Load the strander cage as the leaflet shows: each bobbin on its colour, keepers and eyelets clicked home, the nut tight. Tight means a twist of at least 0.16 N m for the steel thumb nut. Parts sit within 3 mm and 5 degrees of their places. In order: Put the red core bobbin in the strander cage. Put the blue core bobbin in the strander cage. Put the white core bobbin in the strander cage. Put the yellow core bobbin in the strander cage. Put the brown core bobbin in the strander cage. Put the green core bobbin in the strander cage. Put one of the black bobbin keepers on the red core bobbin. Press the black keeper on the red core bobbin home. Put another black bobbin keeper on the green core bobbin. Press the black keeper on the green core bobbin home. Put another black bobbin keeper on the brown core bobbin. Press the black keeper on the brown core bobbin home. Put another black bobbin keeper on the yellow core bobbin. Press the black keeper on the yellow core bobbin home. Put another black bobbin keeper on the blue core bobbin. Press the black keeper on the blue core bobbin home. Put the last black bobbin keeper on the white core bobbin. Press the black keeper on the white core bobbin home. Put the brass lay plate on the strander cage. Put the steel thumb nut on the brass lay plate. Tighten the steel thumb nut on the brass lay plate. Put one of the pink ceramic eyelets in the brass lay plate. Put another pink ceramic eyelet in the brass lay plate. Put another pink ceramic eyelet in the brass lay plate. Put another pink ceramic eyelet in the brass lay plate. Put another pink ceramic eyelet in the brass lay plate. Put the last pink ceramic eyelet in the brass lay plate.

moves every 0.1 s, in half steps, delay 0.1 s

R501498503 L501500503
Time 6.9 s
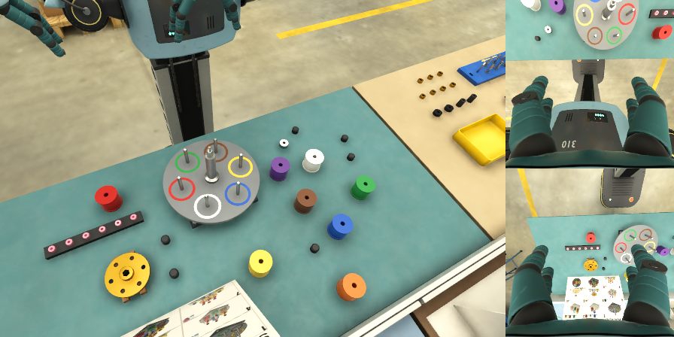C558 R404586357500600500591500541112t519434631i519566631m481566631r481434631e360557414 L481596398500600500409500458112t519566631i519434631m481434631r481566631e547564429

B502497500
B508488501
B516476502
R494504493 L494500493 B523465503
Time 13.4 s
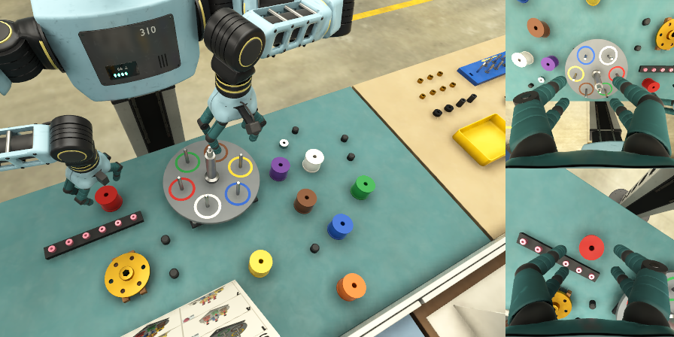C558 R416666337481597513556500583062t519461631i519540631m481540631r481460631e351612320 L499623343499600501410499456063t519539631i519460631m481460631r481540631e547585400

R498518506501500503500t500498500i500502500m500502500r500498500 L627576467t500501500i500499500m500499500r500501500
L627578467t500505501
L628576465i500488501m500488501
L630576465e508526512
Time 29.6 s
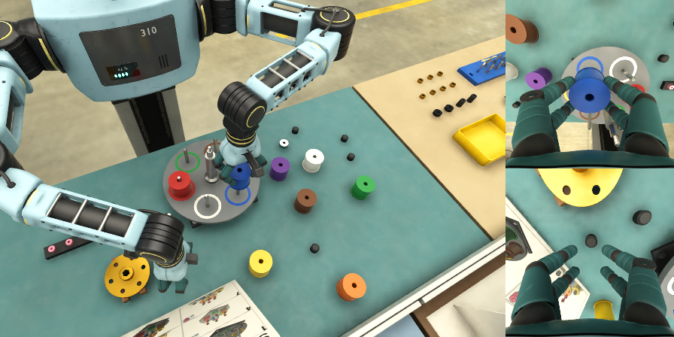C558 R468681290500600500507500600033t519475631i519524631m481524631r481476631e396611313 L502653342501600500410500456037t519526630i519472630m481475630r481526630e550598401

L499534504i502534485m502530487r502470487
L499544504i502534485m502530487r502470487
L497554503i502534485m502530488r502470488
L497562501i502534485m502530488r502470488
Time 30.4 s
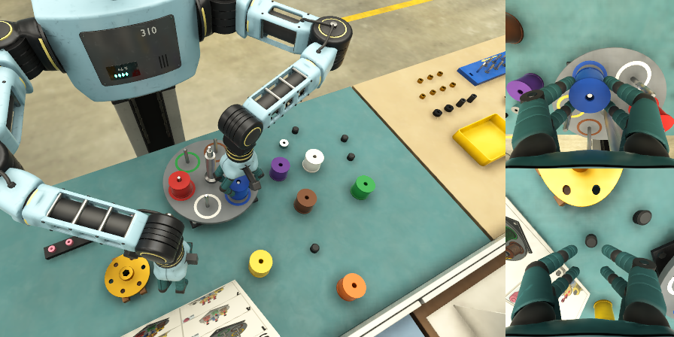C558 R468681290500600500507500600033t519475631i519524631m481524631r481476631e396611313 L502668342501600499410500456037t520526630i519472630m481475630r481526630e550604401

L499512502i502534485m502529488r502470488
L499506502i502534485m502529488r502470488
Li502534485m502529488r502470488
Li502534485m502529488r502470488
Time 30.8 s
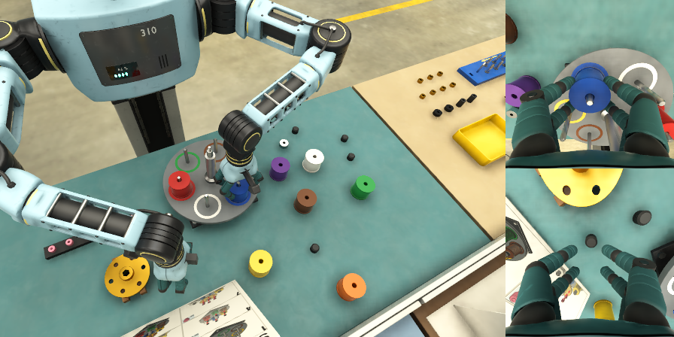C558 R468681290500600500507500600033t519475631i519524631m481524631r481476631e396611313 L502672342501600499410500456037t520526630i519472630m481475630r481526630e550606400

Li502534485m502529488r502470488
Li502534485m502529488r502470488
Li502534485m502529488r502470488
Lt499490497i501519494m501516495r501484495
Lt500501500i500499500m500501500r500499500
Lt500502500i500498500m500498500r500502500
L497498501t500504500i500496500m500496500r500504500
L497488501t499510500i500490500m500489500r500510500
Re502502501 L499470502t499511500i500489500m500487500r500512500e499480497
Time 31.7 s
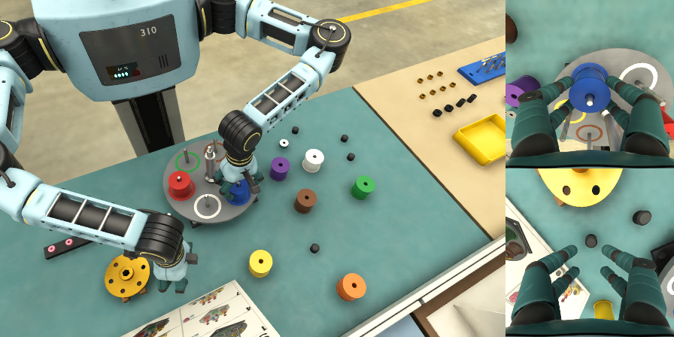C558 R468681290500600500507500600033t519475631i519524631m481524631r481476631e396611313 L502672342501600499410500456045t520530630i519469630m481472630r481529631e550606400

L513448510t499507500i500493500r500508500
L537430521i500498500m500496500
L567434537t500500501m500499501
L597456554
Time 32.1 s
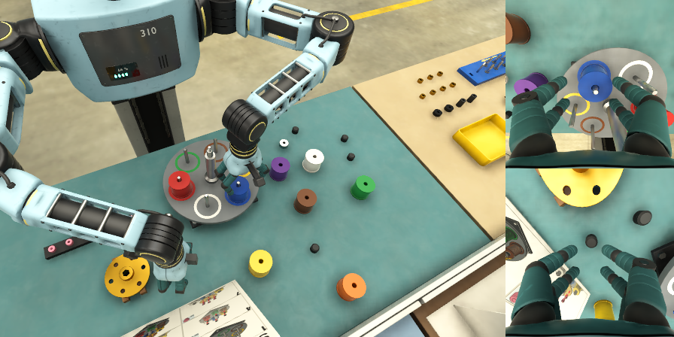C558 R468681290500600500507500600033t519475631i519524631m481524631r481476631e396611313 L505664343501600499410500456062t519539630i519461631m481461630r481538631e551602403

L616480565
L625496571
L628506574
L627512576503500499500
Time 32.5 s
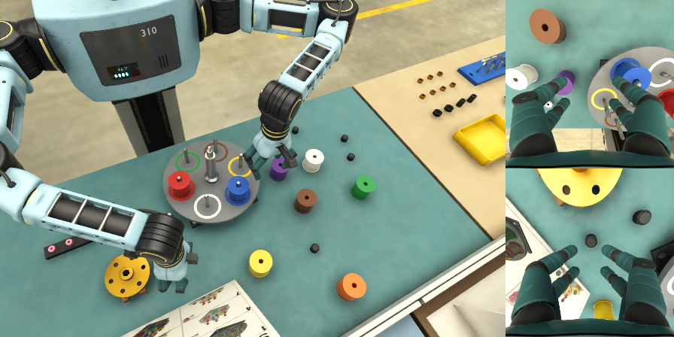C558 R468681290500600500507500600033t519475631i519524631m481524631r481476631e396611313 L523660353500600498410500456061t519539631i519461631m481461631r481539631e556602420

L626518578
L626522578
L622528578
L616538576
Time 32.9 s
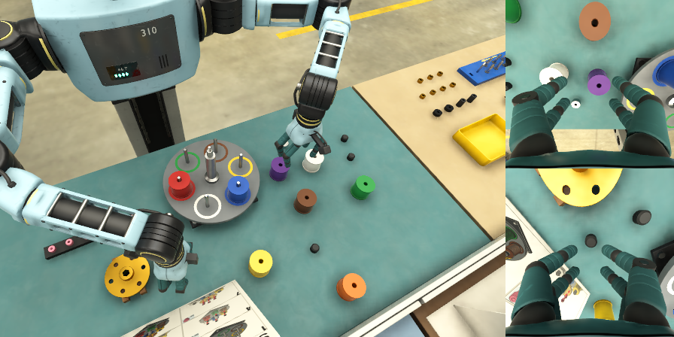C558 R468681290500600500507500600033t519475631i519524631m481524631r481476631e396611313 L543663365500600499410500456061t519539631i519461631m481461631r481539631e557604439

L595544565
L566546545
L536538527
hold
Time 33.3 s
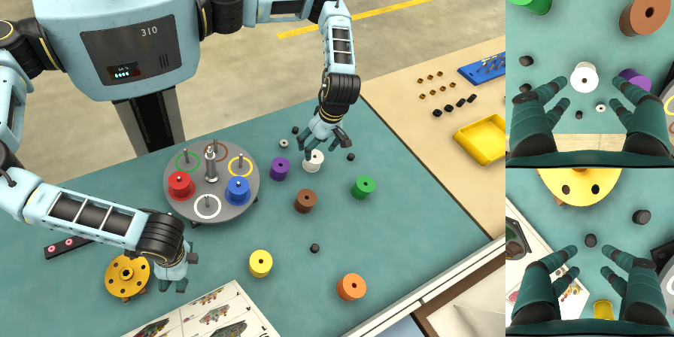C558 R468681290500600500507500600033t519475631i519524631m481524631r481476631e396611313 L558670374500600499410500456061t519539631i519461631m481461631r481539631e555606450

hold
hold
L499500502
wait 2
L497518501502500501500
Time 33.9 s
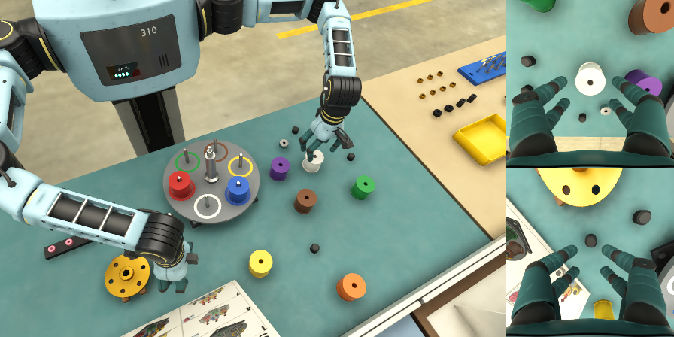C558 R468681290500600500507500600033t519475631i519524631m481524631r481476631e396611313 L559672375501600500410500456061t519539631i519461631m481461631r481539631e555606451

L496538500
L496554500
L495558502
L497548503
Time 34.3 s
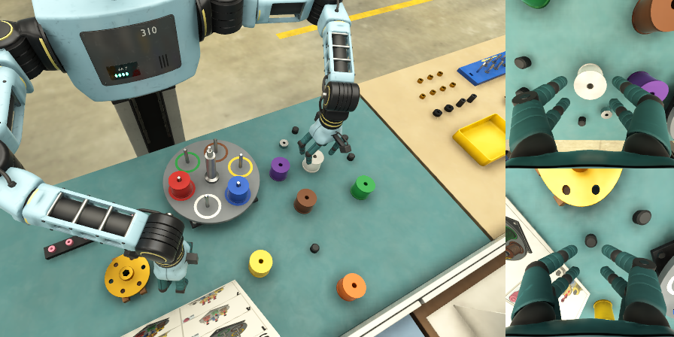C558 R468681290500600500507500600033t519475631i519524631m481524631r481476631e396611313 L559677375500600501410500456061t519539631i519461631m481461631r481539631e555607450

L497534503t500494500i500506501m500506500r500494501
L497520501t500488500i500513501m500512500r500487501
L497510501t500488499i500512500
L497504501t500492500m500508500r500492500
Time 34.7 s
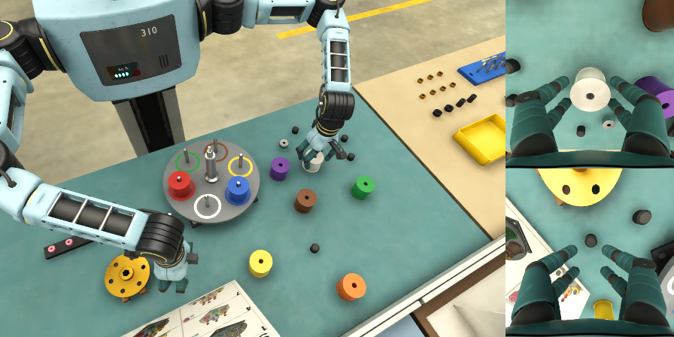C558 R468681290500600500507500600033t519475631i519524631m481524631r481476631e396611313 L559684375500600501410500456051t519533632i519466631m481466631r481534631e555608449

L497498501t500494499i500509498m500510498r500491498
L497486501t500486496i500523493m500523493r500478493
L497472501t500477491i500535485m500535485r500467485
L497454501r500467486
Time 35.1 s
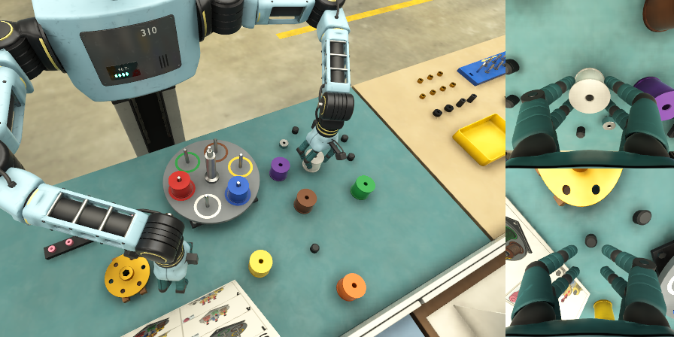C558 R468681290500600500507500600033t519475631i519524631m481524631r481476631e396611313 L559684375500600500410500456038t519527631i519473631m481472631r481527631e555608449

L497444501t499485495i500525491m500525491r500477491
L497454501r500477492
Lt499483495i500528489m500528489r500474490
Lt499481494i500531487m500531487r500470488
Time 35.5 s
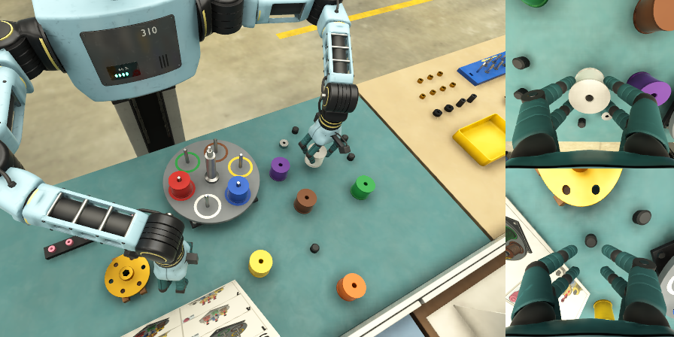C558 R468681290500600500507500600033t519475631i519524631m481524631r481476631e396611313 L559676375500600500410500456037t519526630i519473631m481473631r481526630e555607450

Lt499480493i500533486m500533486r500469487
hold
Lm500532486
hold
hold
L496496500
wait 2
L496496500
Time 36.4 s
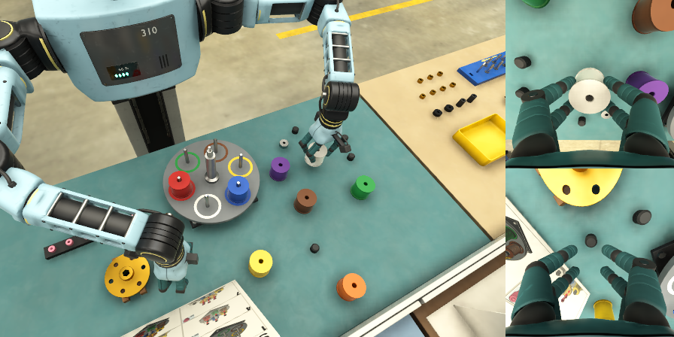C558 R468681290500600500507500600033t519475631i519524631m481524631r481476631e396611313 L559676375500600500410500456036t520526630i519473631m481473631r481526630e555607450

hold
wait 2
L481484493
L464470483
L435448468
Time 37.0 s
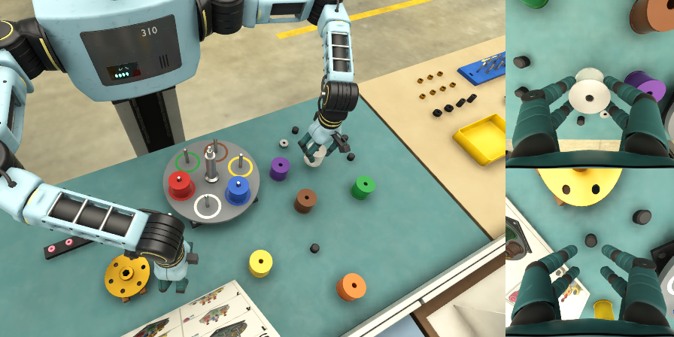C558 R468681290500600500507500600033t519475631i519524631m481524631r481476631e396611313 L558675374500600500410500456036t520526630i519473631m481473631r481526630e555607450

Re504502500 L413432455e511484451
L395422445e513478434
L385420442e512474421
L380424439e508472404
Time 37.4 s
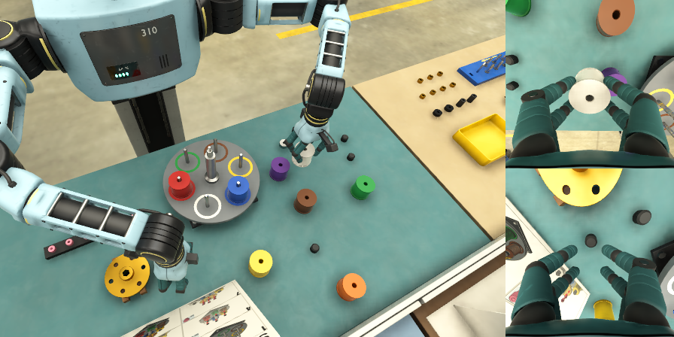C558 R468681290500600500507500600033t519475631i519524631m481524631r481476631e396611313 L545664367501600500410501456036t520526630i519473631m481473631r481526630e556605444

L376432438e504472398
L371440436e496474385
L367450434e487472376
L364460431e476472370
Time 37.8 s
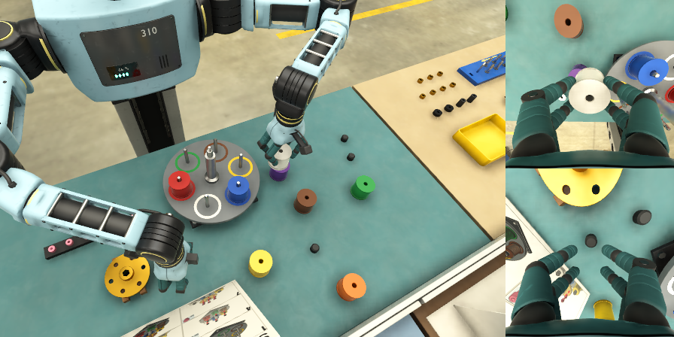C558 R468681290500600500507500600033t519475631i519524631m481524631r481476631e396611313 L525654357501600501410501456036t520526630i519473631m481473631r481526630e557601429

L363470428e463474365
L363480426e451478364
L364488425e439484366
L366498425499500502500e430490373
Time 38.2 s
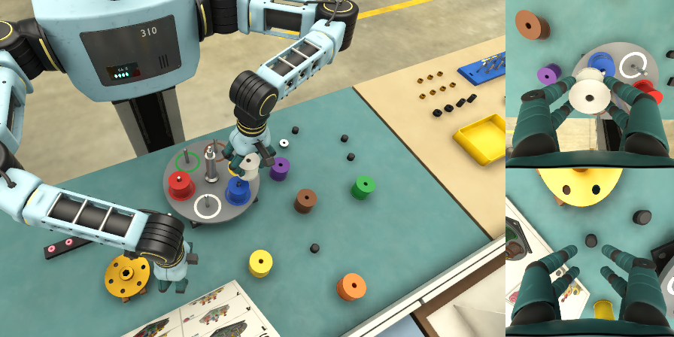C558 R468681290500600500507500600033t519475631i519524631m481524631r481476631e396611313 L504650345501600501410501456036t520526630i519473631m481474630r481526630e552596407

L372506428e424496384
L396514442e431502408
L424518459
L456514476
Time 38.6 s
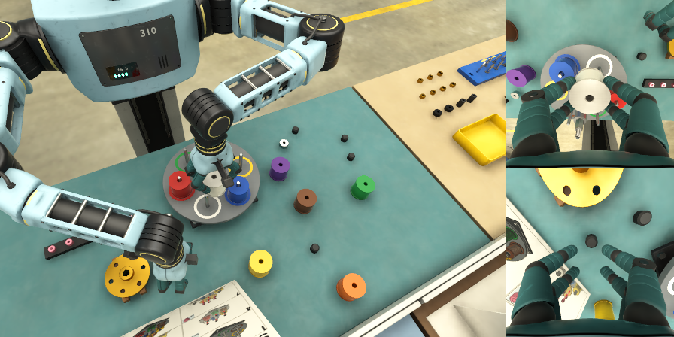C558 R468681290500600500507500600033t519475631i519524631m481524631r481476631e396611313 L486651334501600502410502456036t520526630i519473631m481474630r481526630e541595388

hold
hold
L497500501i501532486m501531487r501469487
Li501532486m501531487r501469487
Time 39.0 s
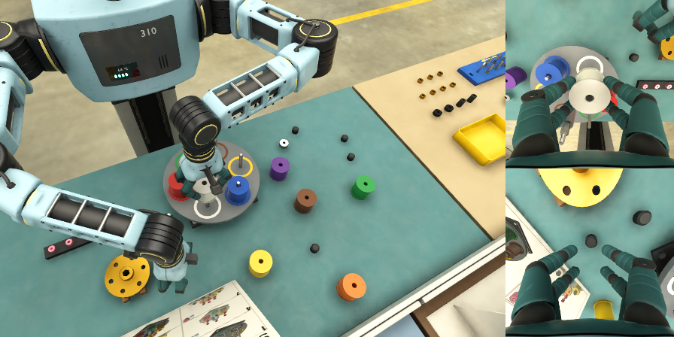C558 R468681290500600500507500600033t519475631i519524631m481524631r481476631e396611313 L482653332500600501410501456036t520526630i519473631m481474630r481526630e537596384

Li501532486m501531487r501469487
Li501532486m501531486r501469486
Li501532486m501531486r501469486
L501498503i501532486m501531487r501469487
Li501532486m501531487r501469487
L500498504i501532486m501531487r501469487
L500498504i501532486m501531487r501469487
Li502532486m502531487r502469487
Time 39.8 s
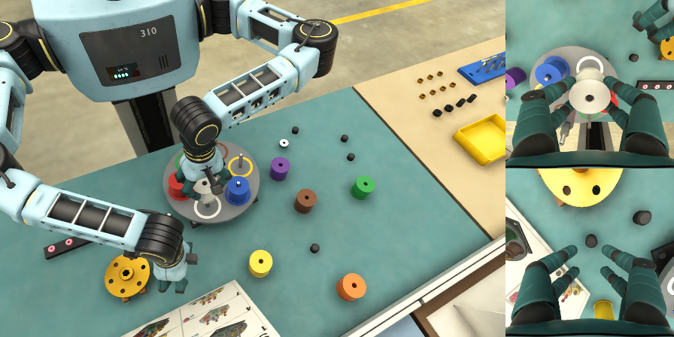C558 R468681290500600500507500600033t519475631i519524631m481524631r481476631e396611313 L482653332500600501410500456036t520526630i519473630m481474630r481526630e537596384

Li502532486m502531487r502469487
Li502532486m502531487r502469487
Li502532486m502531487r502469487
L499502502i502532486m502531487r502469487
L499510502i502532486m502531487r502469487
L499520504i502532486m502531487r502469487
L499524504i502532486m502531487r502469487
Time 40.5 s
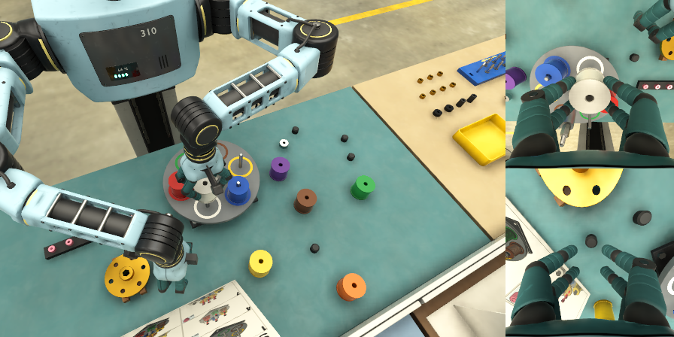C558 R468681290500600500507500600033t519475631i519524631m481524631r481476631e396611313 L482653332500600501410500456036t520526630i519473630m481474630r481526630e537596384

L499532504i502532486m502531487r502469487
L499544502i502532486m502531487r502469487
L499556502i502532486m502531487r502469487
L499564502i502532486m502531487r502469487
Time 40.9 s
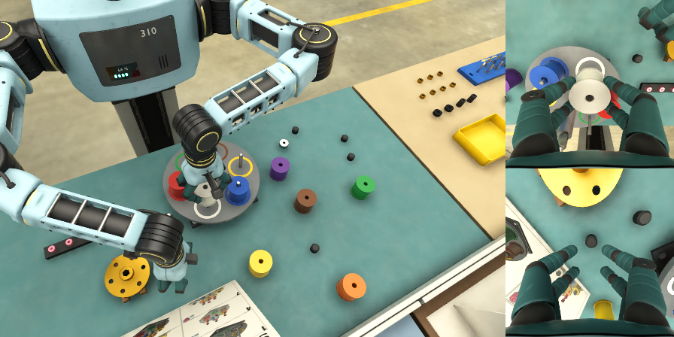C558 R468681290500600500507500600033t519475631i519524631m481524631r481476631e396611313 L482659332500600501410500456036t520526630i519474630m481474630r481526630e538598384

L499560502i502532486m502531487r502469487
L499550502i502532486m502531487r502469487
L499536502i502532486m502531487r502469487
L499522502t498481494i502532486m502531487r502469487
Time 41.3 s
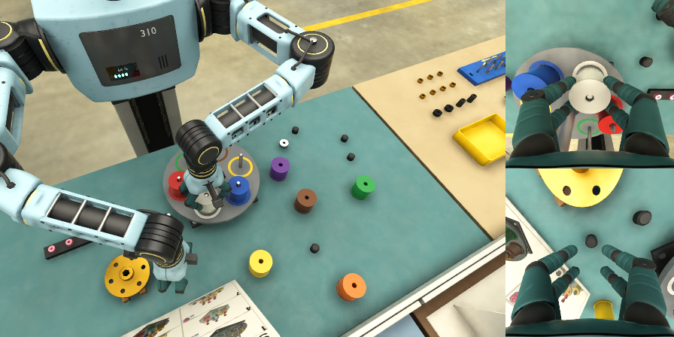C558 R468681290500600500507500600033t519475631i519524631m481524631r481476631e396611313 L482669332500600501410501456036t520526630i519474630m481474630r481526630e537603383

L499512502i502532486m502531487r502469487
L499506502i502532486m502531487r502469487
Li502532486m502531487r502469487
Li502532486m502531487r502469487
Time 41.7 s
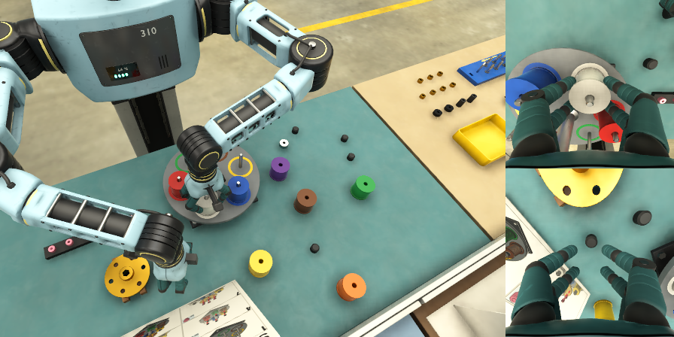C558 R468681290500600500507500600033t519475631i519524631m481524631r481476631e396611313 L482672332500600501410501456036t520526630i519474630m481474630r481526630e537605383

Li502532486m502531487r502469487
Li502532486m502531487r502469487
Li502532486m502531487r502469487
Lt499490498i501517495m501517495r501483495
Lt500499500i500499500m500499500r500499500
Lt500502500i500498500m500498500r500502500
Lt500504500i500496500m500496500r500504500
L501490503t499511500i500491500m500490500r500511500
L501474503t499512500i500489500m500489500r500512500
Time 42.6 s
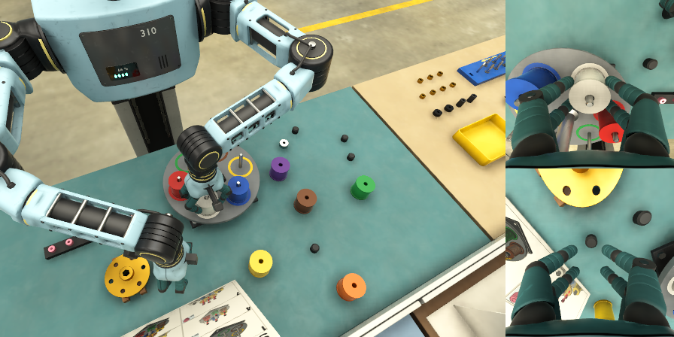C558 R468681290500600500507500600033t519475631i519524631m481524631r481476631e396611313 L482672332500600501410500456044t520530630i519470631m481470631r481529631e537605383

L510458491500504500500t499508500m500492500
L529446471500510500500t499502500i500496500m500497500r500504500
L554448446500518500500
L573460426500522500500i500501500r500499500
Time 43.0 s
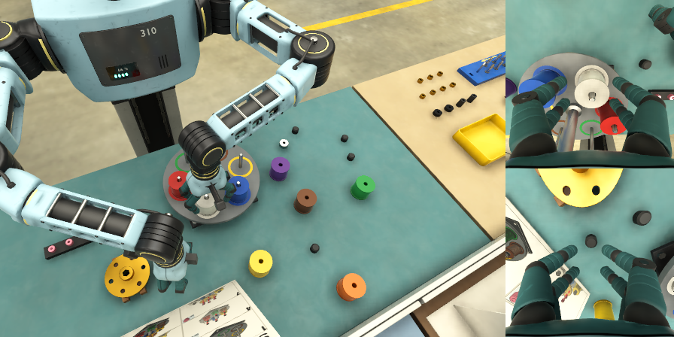C558 R468681290500600500507500600033t519475631i519524631m481524631r481476631e396611313 L485665329500600501409500459062t519539630i519461631m481461631r481539631e538602384

L585482415500524500500
L589502411498524499500
L592516409498524499500
L592522409498524499500
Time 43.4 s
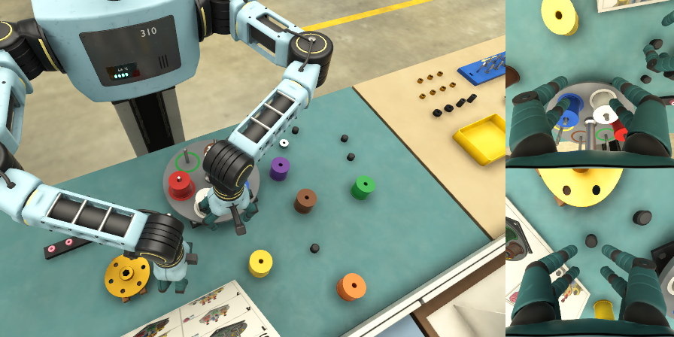C558 R468681290500600500507500600033t519475631i519524631m481524631r481476631e396611313 L498663316500600501404500471061t518539630i519461631m481461631r481539631e536602382

L589526411496524499500
L583530415496522499500
L569532430496520499500
L546536454496514499500
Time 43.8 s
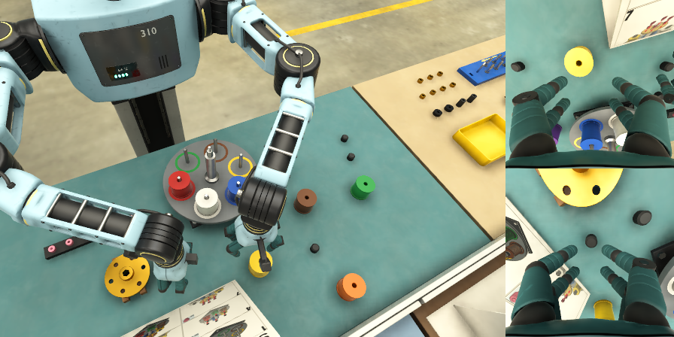C558 R468681290500600500507500600033t519475631i519524631m481524631r481476631e396611313 L512667301499600501401499484061t518539630i519461631m481461631r481539631e529605376

L525532475496510499500
hold
L504510500
hold
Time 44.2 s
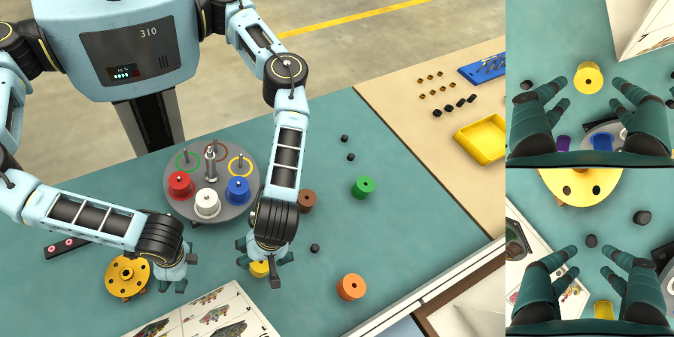C558 R468681290500600500507500600033t519475631i519524631m481524631r481476631e396611313 L516672296499600500401499489061t518539630i519461631m481461631r481538631e523608373

hold
hold
L499520504
L500540504499500497500
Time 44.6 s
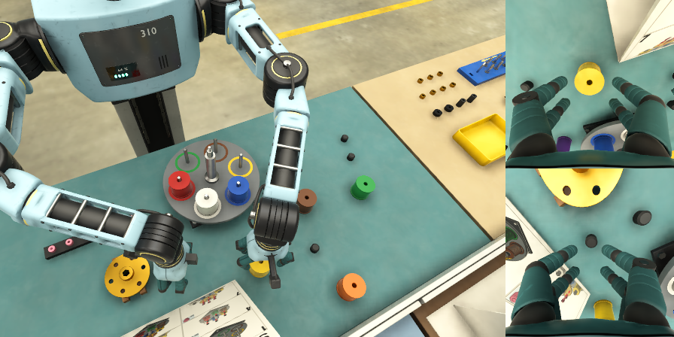C558 R468681290500600500507500600033t519475631i519524631m481524631r481476631e396611313 L517672296500600500401500489061t518539630i519461631m481461631r481538631e524609373

L500556504
L500558504
L499550504
L499536504500500500500t500494500i500506500m500506500r500494500
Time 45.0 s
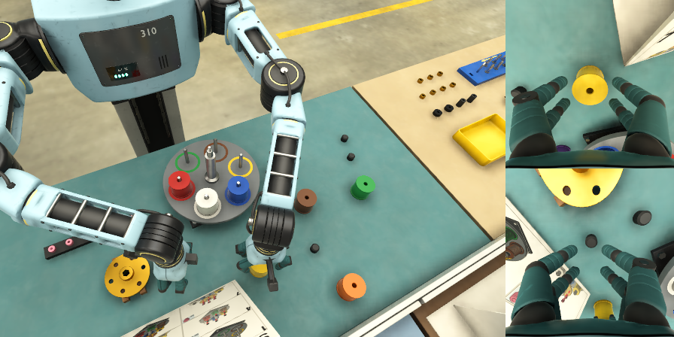C558 R468681290500600500507500600033t519475631i519524631m481524631r481476631e396611313 L517680296500600500401500489061t518539630i519461631m481461631r481538631e522612372

L499522504t500487500i500512500m500513500r500488500
Li500512500r500488500
Li500508500m500508500r500492500
Lt500495499i500509498m500509498r500491498
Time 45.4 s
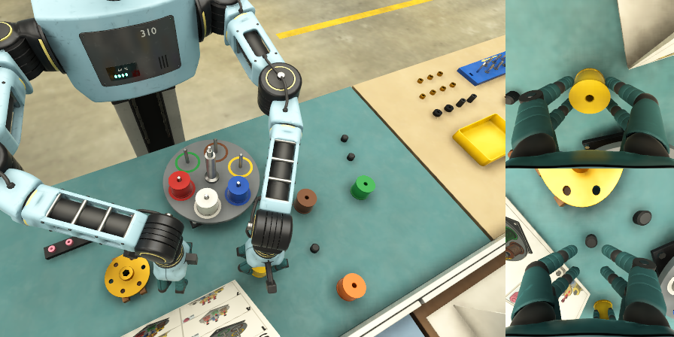C558 R468681290500600500507500600033t519475631i519524631m481524631r481476631e396611313 L517684296500600500401500489041t518528631i519471631m481471631r481529631e521614372

L500488504t500487496i500522493m500522493r500478493
L500474504t500478492i500534486m500534486r500466486
L499454504
L499444504
L499452504t500481494
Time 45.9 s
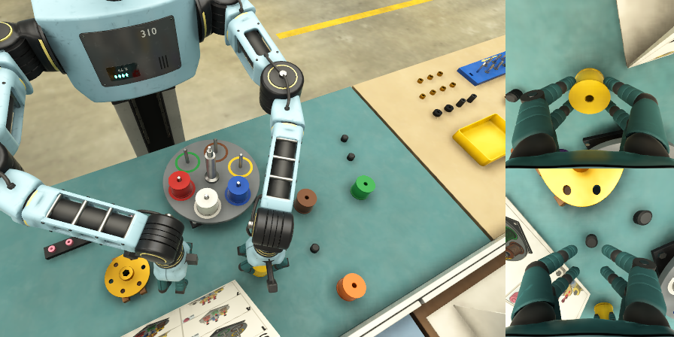C558 R468681290500600500507500600033t519475631i519524631m481524631r481476631e396611313 L517682296500600500401500489036t519526629i519473630m481473630r481527630e522613372

hold
hold
hold
hold
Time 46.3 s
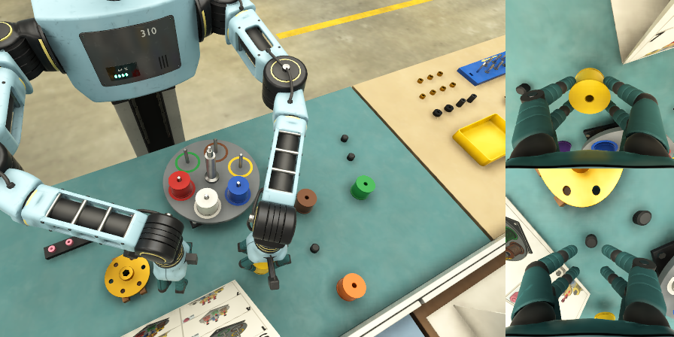C558 R468681290500600500507500600033t519475631i519524631m481524631r481476631e396611313 L517676296500600500401500489036t519526629i519473630m481473630r481527630e523610373

hold
hold
L499496504
L498496506
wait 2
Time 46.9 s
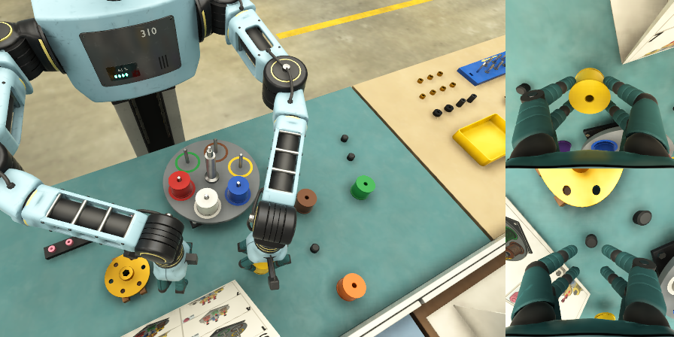C558 R468681290500600500507500600033t519475631i519524631m481524631r481476631e396611313 L517676296500600500401500489036t519526629i519473630m481473630r481527630e523610373

L499496504
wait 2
L495484517500502500500
L492468536500506500500
L488446562500510500500
